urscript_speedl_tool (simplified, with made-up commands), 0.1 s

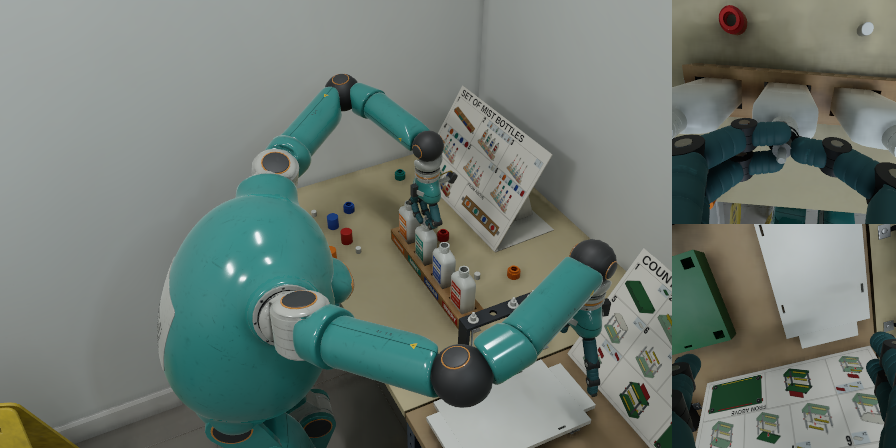R 359 1048 861, 0 100 -1, -17 1 99, 126, tips 0 -75 146, 12 74 147, -12 74 147. L 139 1148 1394, -1 100 3, 39 3 -92, 1, tips 0 13 129, 12 -4 130, -12 -7 131. Base. Camera 2078, -5 63 77, 100 8 0

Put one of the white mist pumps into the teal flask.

right: speedl(in_tool([0.000, 0.000, 0.000, 0.00, 0.00, 0.00]), a=5)
right: rq_move(0)
right: set_thumb([0.000, 0.000, 0.000])
right: set_index([0.000, 0.000, 0.000])
right: set_middle([0.000, 0.000, 0.000])
left: speedl(in_tool([0.000, -0.001, -0.022, 0.00, 0.00, 0.00]), a=5)
left: rq_move(187)
left: set_thumb([0.000, 0.060, -0.004])
left: set_index([0.000, -0.073, -0.004])
left: set_middle([0.000, -0.053, -0.002])
set_base([0.000, 0.000, 0.00])
